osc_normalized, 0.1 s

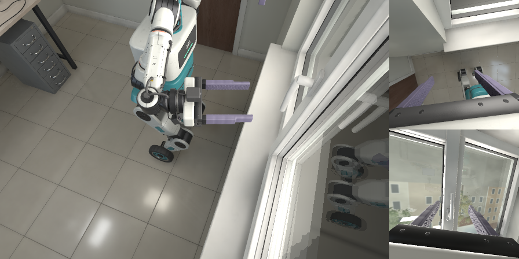R 474 -374 1322, 94 35 1, -34 94 8, 90. L 406 241 1260, 0 0 -100, 0 -100 0, 128. Camera 482 -755 1827, -18 44 -88, 93 36 -1

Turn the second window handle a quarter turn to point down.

done
